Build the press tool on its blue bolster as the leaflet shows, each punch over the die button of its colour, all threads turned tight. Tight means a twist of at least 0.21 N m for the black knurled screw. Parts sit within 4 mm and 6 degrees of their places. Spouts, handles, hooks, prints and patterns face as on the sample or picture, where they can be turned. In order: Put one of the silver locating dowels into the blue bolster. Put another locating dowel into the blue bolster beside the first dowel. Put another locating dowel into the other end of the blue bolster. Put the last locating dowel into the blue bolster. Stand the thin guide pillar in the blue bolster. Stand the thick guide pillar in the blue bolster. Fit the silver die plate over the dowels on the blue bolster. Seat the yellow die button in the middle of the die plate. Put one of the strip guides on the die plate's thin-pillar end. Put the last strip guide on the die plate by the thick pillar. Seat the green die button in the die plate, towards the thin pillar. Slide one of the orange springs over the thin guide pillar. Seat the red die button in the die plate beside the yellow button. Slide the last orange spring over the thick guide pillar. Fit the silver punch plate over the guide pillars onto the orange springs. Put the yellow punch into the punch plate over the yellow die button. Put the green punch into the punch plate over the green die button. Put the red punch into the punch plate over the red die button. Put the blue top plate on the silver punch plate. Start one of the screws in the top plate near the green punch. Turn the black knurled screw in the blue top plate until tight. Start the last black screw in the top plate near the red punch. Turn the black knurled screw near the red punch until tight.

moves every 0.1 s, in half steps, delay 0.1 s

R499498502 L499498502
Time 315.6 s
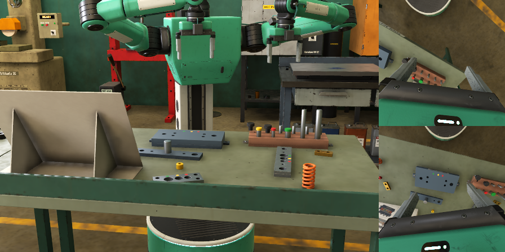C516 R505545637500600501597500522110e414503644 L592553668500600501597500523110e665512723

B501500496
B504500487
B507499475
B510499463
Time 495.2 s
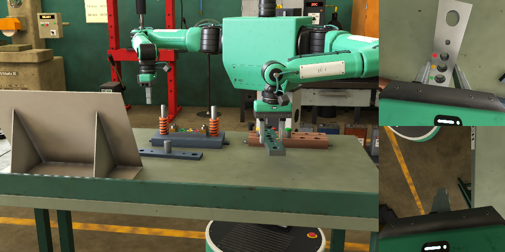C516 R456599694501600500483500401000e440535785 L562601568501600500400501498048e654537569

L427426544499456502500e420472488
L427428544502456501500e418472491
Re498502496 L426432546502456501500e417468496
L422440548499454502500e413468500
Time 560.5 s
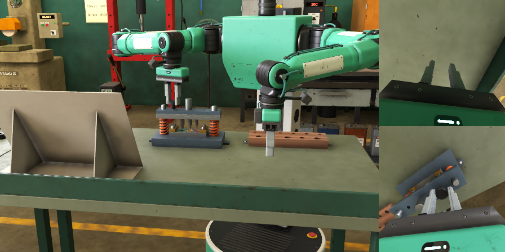C516 R484583620500600501421499562026e432534696 L555598526500600500483500401032e639531566

R500498500500604500500
R500498500500604500500
R500498500500604500500
R500496500500604500500e500496497
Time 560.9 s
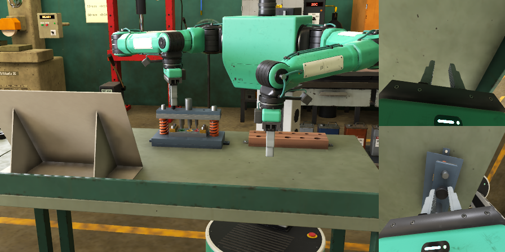C516 R484583620500600501489499599026e432533696 L555598526500600500483500401032e639531566

R499496502500602500500
R499496502500586500500
R499496502500562500510
R500496503500534500508
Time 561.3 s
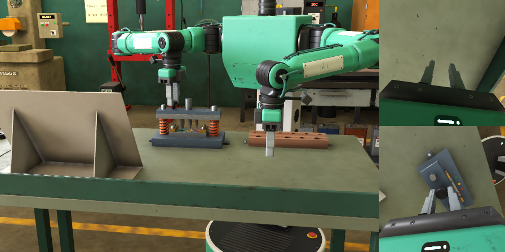C516 R484583620500600501555499583026e432533696 L555598526500600500483500401032e639530566

hold
hold
R502500501500496500500
R502500501500476500500
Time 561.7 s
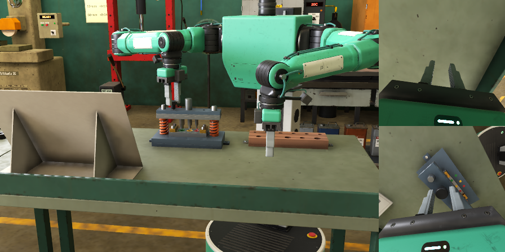C516 R484583620500600501563499578034e432533696 L555598526500600500483500401032e639530566

R500498503500450500500
R500498503500424500500e498498499
R500498503498406499500
R500498503498398499500
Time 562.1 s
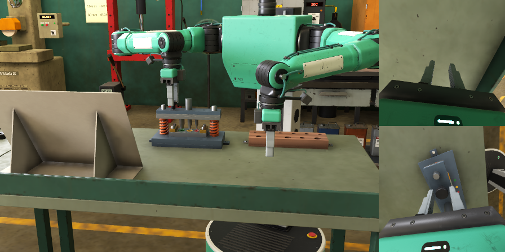C516 R484583620500600501523499597034e432533696 L555598526500600500483500401032e639530566

R500498503500396500500
R500498500499396502500
R502498501499396502500e500498497
R500500503500396500500
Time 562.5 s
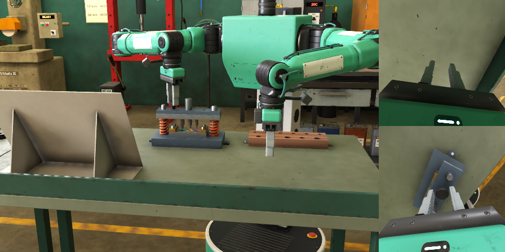C516 R484583619500600501446500584034e432534696 L555598526500600500483500401032e639530566

R500498503500396500500
R500498503498396499500
R500498503498396499500
R500498503500396500500e501496496
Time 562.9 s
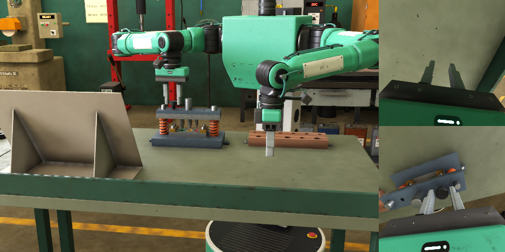C516 R484583620501600500402500520034e432534696 L555598526500600500483500401032e639531566

R502498501500396500500
R502498501500396500500
R500500503500396500500
R500498503498396499500
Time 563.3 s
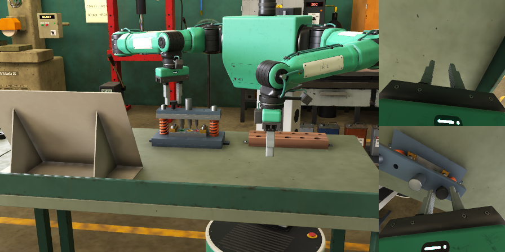C516 R484583620500600501417501444034e432533696 L555598526500600500483500401032e639531566

R500498503498396499500
R500498503499396502500e500496497
R502498501499396502500
R502498501500396500500
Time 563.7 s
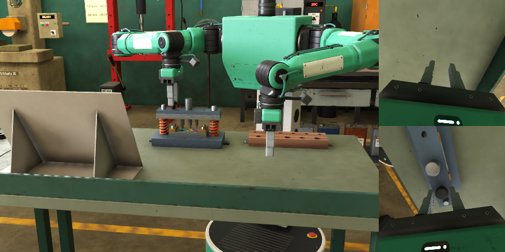C516 R484583620500600500482500402034e432534696 L555598526500600500483500401032e639531566

R500500503500396500500
R499500502500396500500
R499498502500396500500
R500498503500396500500e500496497
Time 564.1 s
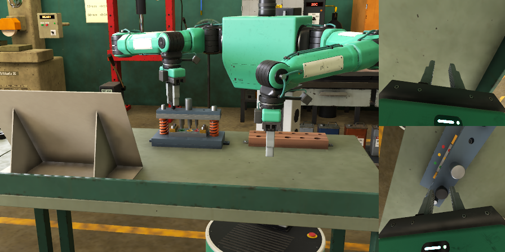C516 R484583620500600500558500419034e432534696 L555598526500600500483500401032e639531566

R502498504500400500500
R502498501500416500500
R502498501500438500500
R500498503500466500500
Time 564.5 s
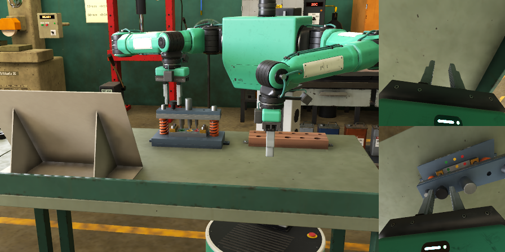C516 R484583620500600501597500474034e432534696 L555598526500600500483500401032e639531566

R500498503
hold
hold
R500498503500500500466
hold
